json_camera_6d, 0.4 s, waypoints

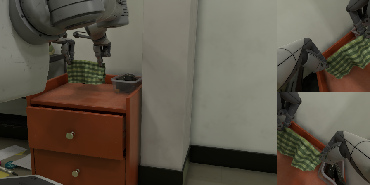R -173 -135 1513, 1 90 44, 19 -44 88, 0, tips 17 43 135, 19 56 136, 7 49 67, -12 47 60. L -326 -149 1557, 8 90 42, -37 42 -83, 0, tips 17 -42 135, 18 -56 136, 7 -49 67, -11 -47 60. Camera 789, 2 -97 -25
{"right": {"position": [-0.173, -0.135, 1.513], "rotation": [-0.982, -0.075, 0.171, 0.187, -0.436, 0.880], "gripper": 0.000, "thumb": [0.017, 0.043, 0.135], "index": [0.019, 0.056, 0.136], "middle": [0.007, 0.049, 0.067], "ring": [-0.012, 0.047, 0.060]}, "left": {"position": [-0.326, -0.149, 1.557], "rotation": [0.926, 0.095, -0.367, -0.371, 0.420, -0.828], "gripper": 0.000, "thumb": [0.017, -0.042, 0.135], "index": [0.018, -0.056, 0.136], "middle": [0.007, -0.049, 0.067], "ring": [-0.011, -0.047, 0.060]}}

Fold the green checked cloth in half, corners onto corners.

{"right": {"position": [-0.172, -0.133, 1.513], "rotation": [-0.982, -0.075, 0.171, 0.187, -0.436, 0.881], "gripper": 0.000, "thumb": [0.023, 0.085, 0.112], "index": [0.027, 0.014, 0.110], "middle": [0.007, 0.049, 0.068], "ring": [-0.011, 0.046, 0.060]}, "left": {"position": [-0.326, -0.147, 1.557], "rotation": [0.926, 0.095, -0.367, -0.371, 0.420, -0.828], "gripper": 0.000, "thumb": [0.023, -0.083, 0.112], "index": [0.027, -0.015, 0.110], "middle": [0.007, -0.049, 0.068], "ring": [-0.011, -0.046, 0.060]}}
